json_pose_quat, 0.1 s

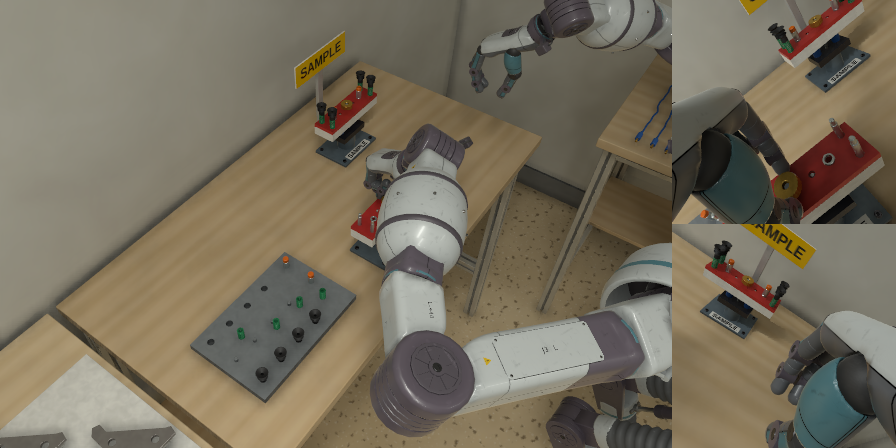R 690 -115 239, 0 0 -100, 99 15 0, 28, tips 21 34 153, 34 82 155, 9 82 154. L 676 258 149, 1 0 -100, -100 3 -1, 15, tips 21 -33 152, 24 -81 155, 9 -55 88. Camera 92 997 1123, 47 -47 -75, -71 -71 0
{"right": {"position": [0.690, -0.115, 0.239], "rotation": [0.002, -0.653, -0.758, 0.001], "gripper": 0.028, "thumb": [0.021, 0.034, 0.153], "index": [0.034, 0.082, 0.155], "middle": [0.009, 0.082, 0.154]}, "left": {"position": [0.676, 0.258, 0.149], "rotation": [0.001, -0.698, 0.716, -0.004], "gripper": 0.015, "thumb": [0.021, -0.033, 0.152], "index": [0.024, -0.081, 0.155], "middle": [0.009, -0.055, 0.088]}}

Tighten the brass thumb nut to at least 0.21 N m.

{"right": {"gripper": 0.029, "index": [0.034, 0.083, 0.155]}, "left": {"gripper": 0.000, "thumb": [0.022, -0.047, 0.151], "index": [0.025, -0.068, 0.153], "middle": [0.009, -0.055, 0.087]}}
